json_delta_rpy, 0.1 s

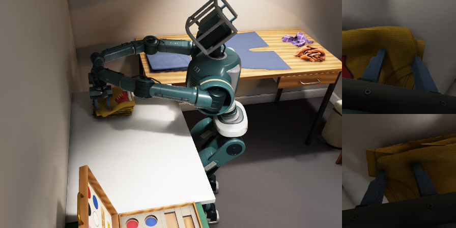R 633 -90 76, 2 1 -100, -97 -23 -2, 46. L 596 42 75, 0 2 -100, 97 23 0, 46. Base. Camera 251 1356 1100, -1 -78 -63, -100 -2 4

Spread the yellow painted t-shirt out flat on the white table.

{"right": {"position": {"x": -1.0, "y": 0.2, "z": 0.0}, "grip": 0.38}, "left": {"position": {"x": -1.0, "y": -0.5, "z": -0.2}, "grip": 0.38}}
